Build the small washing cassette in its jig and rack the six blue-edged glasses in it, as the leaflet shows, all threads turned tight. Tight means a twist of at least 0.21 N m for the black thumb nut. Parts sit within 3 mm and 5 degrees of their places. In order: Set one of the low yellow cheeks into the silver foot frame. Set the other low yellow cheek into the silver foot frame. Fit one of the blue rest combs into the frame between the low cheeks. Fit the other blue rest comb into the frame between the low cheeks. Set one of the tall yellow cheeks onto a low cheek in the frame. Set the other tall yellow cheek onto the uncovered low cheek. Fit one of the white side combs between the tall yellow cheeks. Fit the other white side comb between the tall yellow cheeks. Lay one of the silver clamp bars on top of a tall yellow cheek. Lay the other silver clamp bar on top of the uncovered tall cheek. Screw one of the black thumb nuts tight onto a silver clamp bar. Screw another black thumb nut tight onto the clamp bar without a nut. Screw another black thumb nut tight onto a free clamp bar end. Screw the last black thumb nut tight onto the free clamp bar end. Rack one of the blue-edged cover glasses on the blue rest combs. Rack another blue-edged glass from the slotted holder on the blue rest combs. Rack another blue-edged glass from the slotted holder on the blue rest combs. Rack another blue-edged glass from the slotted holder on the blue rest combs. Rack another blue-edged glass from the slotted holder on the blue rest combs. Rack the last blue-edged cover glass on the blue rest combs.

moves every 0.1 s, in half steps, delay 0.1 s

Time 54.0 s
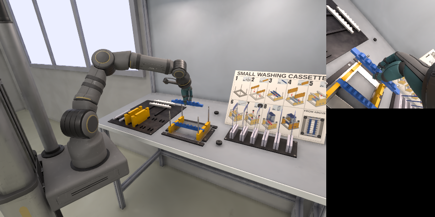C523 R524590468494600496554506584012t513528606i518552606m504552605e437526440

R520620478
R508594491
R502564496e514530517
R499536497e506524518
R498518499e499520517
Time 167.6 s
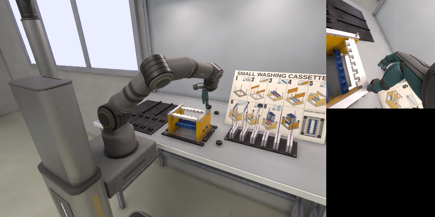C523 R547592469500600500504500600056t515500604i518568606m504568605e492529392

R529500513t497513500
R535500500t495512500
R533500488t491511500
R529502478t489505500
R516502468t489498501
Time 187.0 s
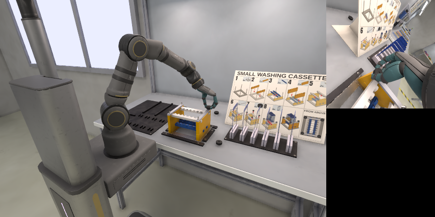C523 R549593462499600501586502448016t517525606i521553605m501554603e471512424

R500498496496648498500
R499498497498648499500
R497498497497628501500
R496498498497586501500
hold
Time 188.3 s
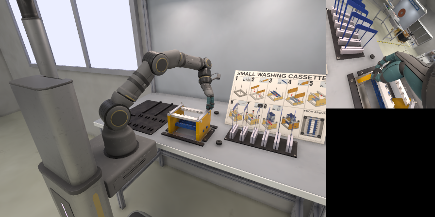C523 R550593461500600500495500400017t518524606i521553605m501554603e488530439

R500500500500456500500t499499500i500501500m500502500e482472481
R500500500500414500500t499498500i500502500m500503500
R499498502500378500500t497490499i500509500m500509501
R497498501500360500500t496485498i498514500m501514502
R497498503500354500500t495489498i497510500m502511502
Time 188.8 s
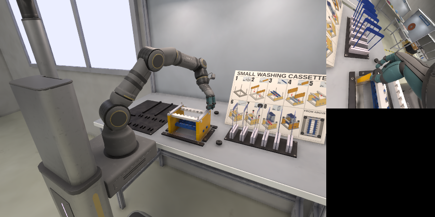C523 R550593462500600500528501404027t517519606i522558605m501559603e484524435

R497498501500352500500t497496499i497504500m502505501
R496500500500352500500t498501500m502499500
R496500500500354500500
R496500500501364498500
R497500501501374498500e473482447
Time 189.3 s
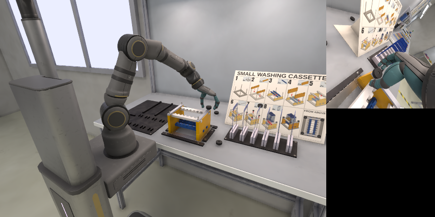C523 R549593462499600500595501470045t513511605i518567605m503568605e469511423

R499498502501384498500
R503498499501392498500e518500432
R504498500501396498500
R504496500503392499500
R504492500504378500500
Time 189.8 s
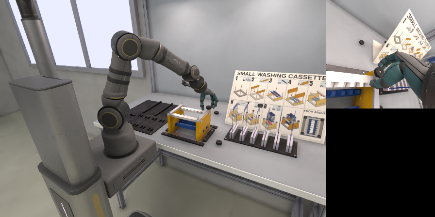C523 R548594461499600498589502546044t513511605i518567605m504567605e468509412

R504490500506366501500
R505488498507356499500
R509490495507352499500
R506494496504352500500
R503500497502352501500
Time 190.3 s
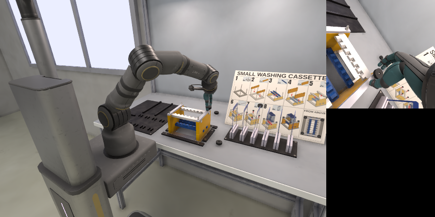C523 R548593462500600499523501597044t513511605i518567605m504567605e486524389

R502502496502352501500
R502504496501372503500
R499504497499412502500
hold
hold
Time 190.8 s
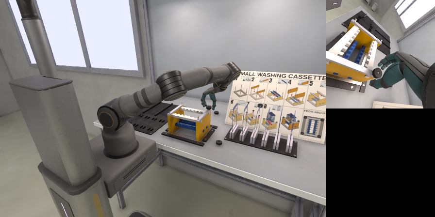C523 R549593461500600501439500579044t513511605i518567605m504567605e504544397

hold
hold
hold
Rt501512500i499488500m500488500
Rt502521499i501489500
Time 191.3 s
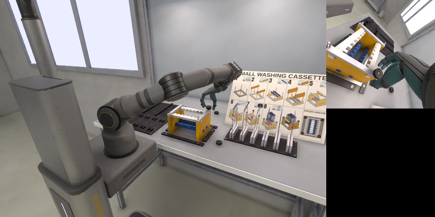C523 R549593461500600500433500574043t513512605i518567605m504567605e505545399

Rt503527496i500482496m500483494
Rt504526493i500482494m500483492
Rt504531488i499483494m500484492
Rt503531487i498483493m501484491
Rt501532487
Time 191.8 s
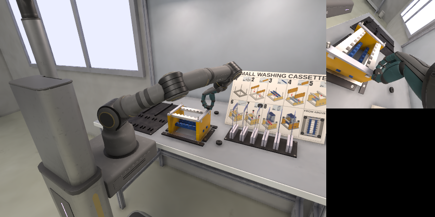C523 R549593461500600500433500574017t516525605i520554604m502555603e505545399

Rt501531487i498483493
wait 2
R502498501502542501500
R499498502502582501500
R499498502502618501500
R499498502502634501500
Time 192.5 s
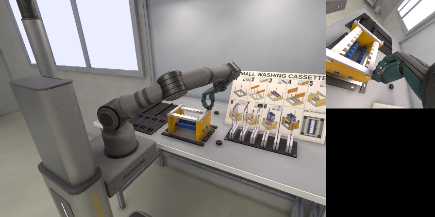C523 R549593461500600499444501583017t516525606i520554604m503555603e502542396

R499498502502640501500
R501498503502642501500
R501500503502642501500
R501502503500640500500
R500502500501632498500
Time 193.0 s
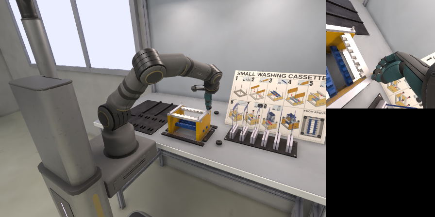C523 R548593462499600499531501595017t515525606i520553604m503555603e484522391

R501502498501622498500
R501498498502614496500
R501498498501610498500
R501496498501606498500
R503496497502584496500
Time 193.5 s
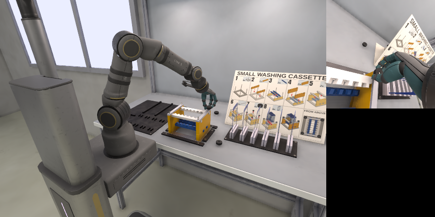C523 R548593462498600499590502543016t515526606i520553604m503556603e467509413

R502496496500554496500
hold
hold
hold
hold
